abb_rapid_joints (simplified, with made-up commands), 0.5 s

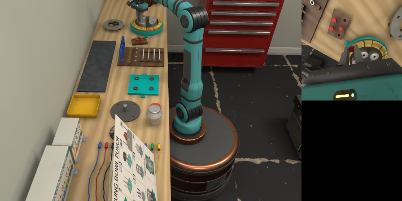R joints 41 1 96 0 84 71, 520 -393 133, 0 1 -100, 93 -37 0, 16. Camera -96 1352 1061, 22 -71 -67, -95 -30 1
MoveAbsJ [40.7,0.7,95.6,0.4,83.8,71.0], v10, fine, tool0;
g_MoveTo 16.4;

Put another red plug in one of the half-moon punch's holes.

MoveAbsJ [52.0,8.3,87.0,0.0,84.6,59.8], v300, fine, tool0;
g_MoveTo 0.0;
